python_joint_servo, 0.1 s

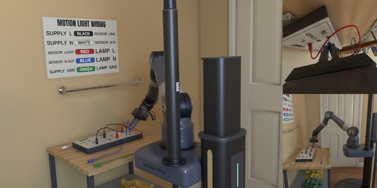R joints 32 64 66 42 78 -135, 549 -127 77, 8 72 -68, -99 11 0, 13. Torso joints 486. Base. Camera -751 886 516, 75 -64 -15, -65 -76 -4
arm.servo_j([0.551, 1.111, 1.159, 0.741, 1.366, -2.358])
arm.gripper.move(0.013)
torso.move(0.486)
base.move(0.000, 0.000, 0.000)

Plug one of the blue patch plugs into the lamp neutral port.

arm.servo_j([0.555, 1.130, 1.153, 0.746, 1.366, -2.367])
arm.gripper.move(0.000)
